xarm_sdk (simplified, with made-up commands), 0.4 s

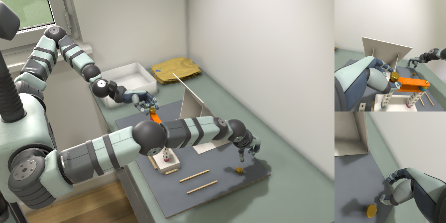R 732 -180 814, 0 0 -100, 96 29 0, 39, tips 12 13 105, 20 65 105, 5 65 105, -8 34 55. L 476 59 953, 26 -86 -44, -96 -28 -1, 20, tips 13 -17 104, 13 -62 105, 6 -36 62, -8 -33 55. Base. Camera 187 -862 1629, 29 76 -58, 91 -40 -7
right.set_servo_cartesian([732.1, -180.0, 813.9, -179.9, 0.1, 107.0])
right.set_gripper_position(413)
right.move_thumb(12.1, 13.4, 104.6)
right.move_index(20.3, 64.8, 105.1)
right.move_middle(5.4, 65.4, 105.0)
right.move_ring(-8.4, 33.6, 55.3)
left.set_servo_cartesian([475.7, 59.3, 953.2, -178.8, -63.7, -74.7])
left.set_gripper_position(210)
left.move_thumb(12.7, -16.8, 104.0)
left.move_index(12.8, -62.2, 105.2)
left.move_middle(5.5, -36.3, 61.9)
left.move_ring(-8.1, -33.4, 55.4)
base.move(0.0, 0.0, 0.0)

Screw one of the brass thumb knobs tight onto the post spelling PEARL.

right.set_servo_cartesian([732.2, -180.0, 813.9, -180.0, 0.1, 107.0])
right.set_gripper_position(412)
right.move_thumb(12.2, 13.4, 104.6)
right.move_index(20.3, 64.9, 105.0)
right.move_middle(5.3, 65.4, 105.0)
right.move_ring(-8.4, 33.6, 55.4)
left.set_servo_cartesian([475.5, 59.0, 952.0, -178.5, -76.4, -68.4])
left.set_gripper_position(216)
left.move_thumb(12.3, -17.0, 104.0)
left.move_index(12.8, -62.8, 105.4)
left.move_middle(5.5, -36.4, 61.8)
left.move_ring(-8.2, -33.4, 55.5)
base.move(0.0, -0.1, 0.0)
